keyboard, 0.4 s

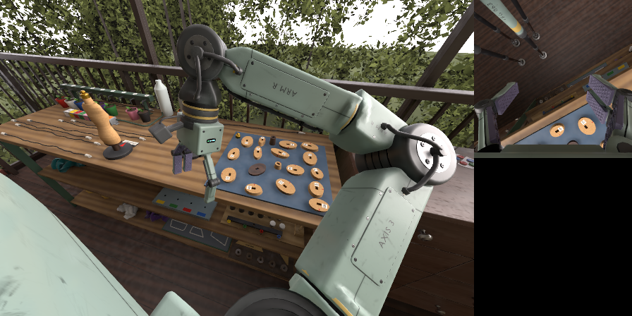R -95 283 241, -19 96 -23, -65 5 75, 107. Base. Camera 506, 0 66 75, 100 0 0

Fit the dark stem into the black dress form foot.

> a8 r5 w36 k21 e24 j12 x7
